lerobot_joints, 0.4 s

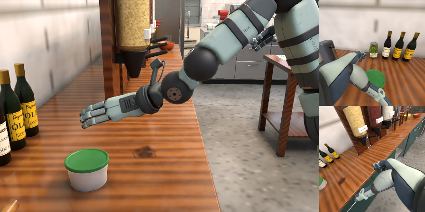R joints 150 44 94 128 67 -15 60, 381 -34 336, 16 82 -55, 90 -35 -26, 81, tips 13 -10 103, 18 89 104, 3 90 105, -11 90 102. L joints 157 6 -56 119 -32 21 53, 481 508 195, 76 -19 -62, -27 -96 -4, 81, tips 12 31 88, 18 -110 89, 4 -111 91, -11 -111 88. Torso joints 690. Camera -88 885 459, 68 -65 -34, -69 -73 0
{"right_j1.pos": 150.1, "right_j2.pos": 44.3, "right_j3.pos": 93.8, "right_j4.pos": 128.0, "right_j5.pos": 67.1, "right_j6.pos": -15.4, "right_j7.pos": 60.4, "right_grip.pos": 100, "right_thumb_x.pos": 12.5, "right_thumb_y.pos": -10.3, "right_thumb_z.pos": 103.3, "right_index_x.pos": 17.8, "right_index_y.pos": 89.0, "right_index_z.pos": 104.3, "right_middle_x.pos": 3.3, "right_middle_y.pos": 89.6, "right_middle_z.pos": 105.3, "right_ring_x.pos": -10.6, "right_ring_y.pos": 89.9, "right_ring_z.pos": 102.2, "left_j1.pos": 156.9, "left_j2.pos": 6.4, "left_j3.pos": -55.9, "left_j4.pos": 119.0, "left_j5.pos": -32.1, "left_j6.pos": 20.7, "left_j7.pos": 52.9, "left_grip.pos": 100, "left_thumb_x.pos": 12.4, "left_thumb_y.pos": 31.1, "left_thumb_z.pos": 88.5, "left_index_x.pos": 17.9, "left_index_y.pos": -110.0, "left_index_z.pos": 89.5, "left_middle_x.pos": 3.7, "left_middle_y.pos": -110.7, "left_middle_z.pos": 91.4, "left_ring_x.pos": -10.9, "left_ring_y.pos": -111.0, "left_ring_z.pos": 87.6, "t1.pos": 690.0}

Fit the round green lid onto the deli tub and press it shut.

{"done": true}
